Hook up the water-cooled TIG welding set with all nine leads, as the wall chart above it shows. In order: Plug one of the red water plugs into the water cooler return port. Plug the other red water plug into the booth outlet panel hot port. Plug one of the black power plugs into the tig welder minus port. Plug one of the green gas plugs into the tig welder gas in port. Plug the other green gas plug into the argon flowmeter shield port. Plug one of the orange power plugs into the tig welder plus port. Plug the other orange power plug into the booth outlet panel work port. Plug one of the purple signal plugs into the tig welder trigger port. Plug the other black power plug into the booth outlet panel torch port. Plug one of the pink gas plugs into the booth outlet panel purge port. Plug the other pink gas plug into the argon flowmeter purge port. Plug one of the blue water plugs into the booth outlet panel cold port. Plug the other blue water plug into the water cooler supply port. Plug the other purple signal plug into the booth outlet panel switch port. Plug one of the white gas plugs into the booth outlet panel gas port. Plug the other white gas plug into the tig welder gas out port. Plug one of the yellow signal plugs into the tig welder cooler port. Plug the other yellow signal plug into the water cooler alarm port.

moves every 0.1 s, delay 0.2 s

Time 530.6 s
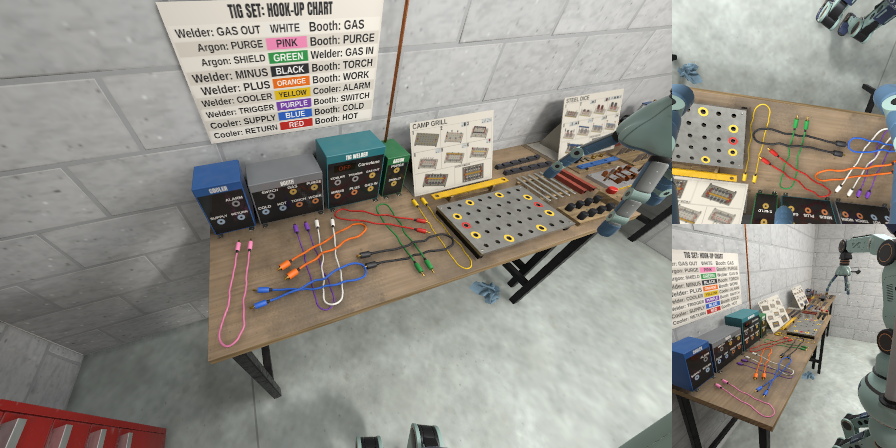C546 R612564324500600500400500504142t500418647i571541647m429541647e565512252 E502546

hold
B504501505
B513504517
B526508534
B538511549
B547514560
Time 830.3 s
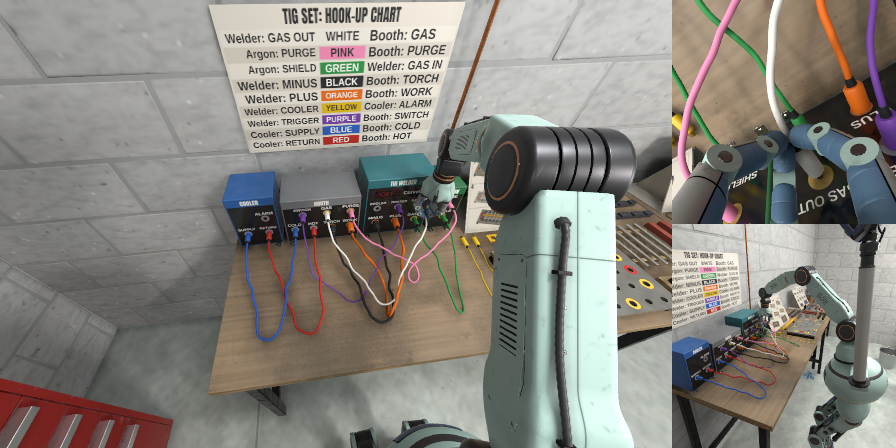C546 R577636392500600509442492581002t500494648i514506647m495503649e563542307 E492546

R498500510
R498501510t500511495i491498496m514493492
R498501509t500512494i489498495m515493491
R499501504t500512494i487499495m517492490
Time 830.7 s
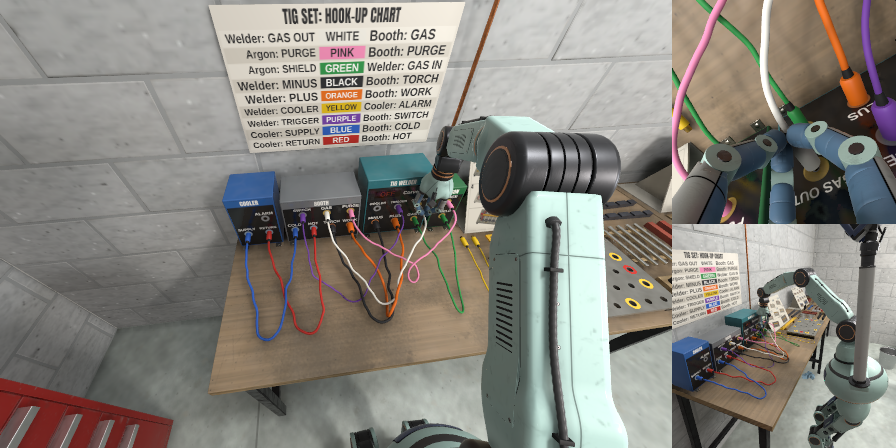C546 R577636395500600509442492581002t500494648i515502647m494502649e563545309 E492546

R499501499t500513493i485499494m518491489
R500501495t500514493i484499493m519490488
R500502494t500514492i483497492m520489486
R500502494t500514492i483495491m522487485
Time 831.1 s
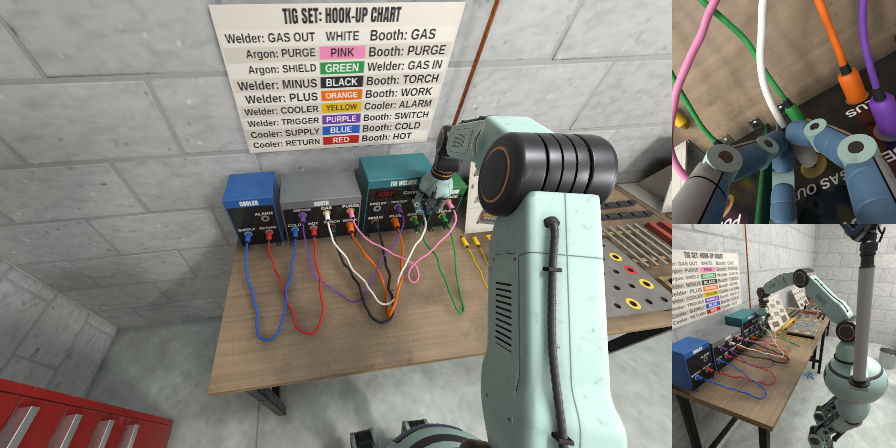C546 R577636394500600510442492581002t500496647i514503647m493504650e563543308 E492546

R500501495t500514492i483493490m523486484
Rt500514492i482492490m525485483
R500501498499500500500i482490489m526485482
Rt500515491i481490488m527484480
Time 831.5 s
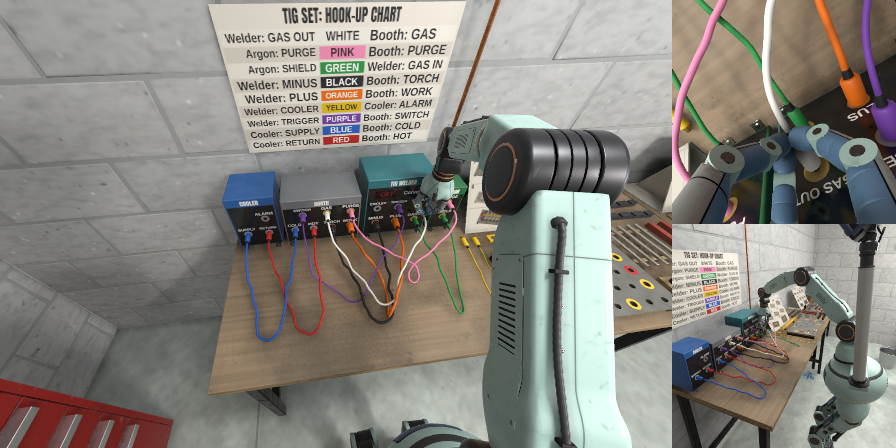C546 R577636393500599510442492581000t500498646i512506646m493505650e563542307 E492546

Rt500513492i484491490m524485483
R500502498t500507496i490495495m517490489
Rt500503497i492496496m513492491
R500502497t500493499i498499498m502499495
Rt500485500i503501500m493505497
R500501499t500485499i506502500m489507498
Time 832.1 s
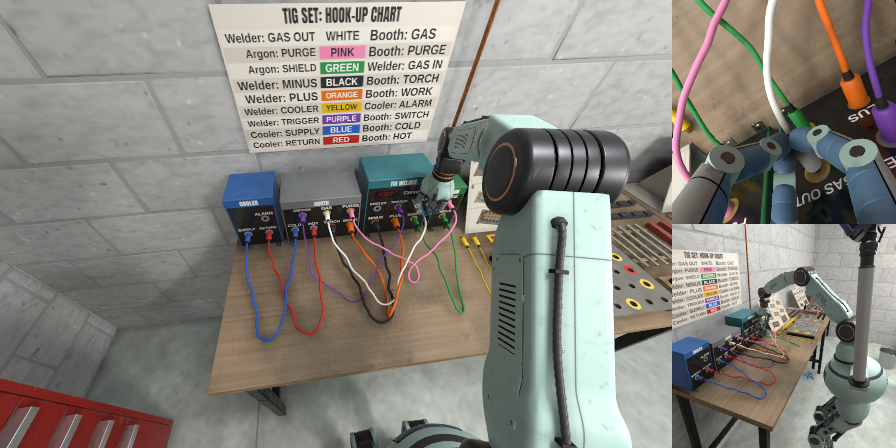C546 R577636392500600510442492581001t500496647i511507646m493504650e563542307 E492546

R500501499502499500500t500489500i507503501m490506500
R500502499506498501500i504502501
R499503498508498502500m498501500
R500502498508498501500t500500501
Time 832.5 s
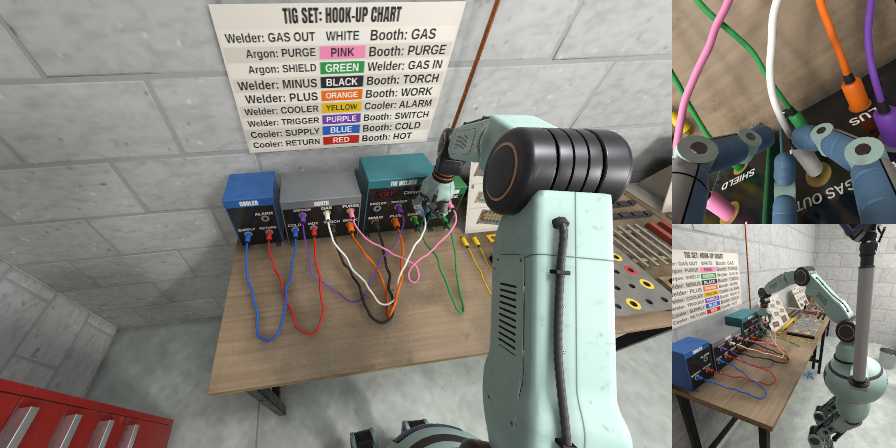C546 R577637392499599513441489580022t500481646i516509646m484510647e563540305 E492546

R500502498506498501500i499500500m500499500
R500502499505499501500t500501501m501499500
Rt500501500
hold
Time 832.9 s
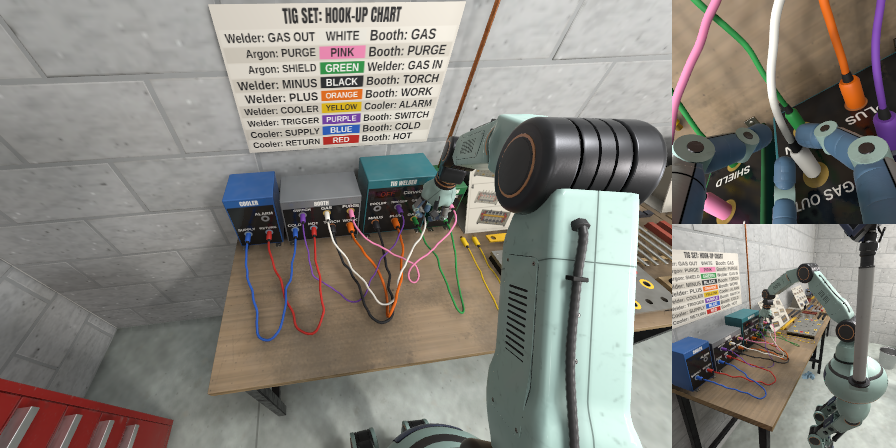C546 R577638391497597522439481577022t500481647i516509647m483510647e563537302 E492546

hold
R498501500t500505500i496497500m505497500
R496502500
R497502500t500505500i496497500m502498500
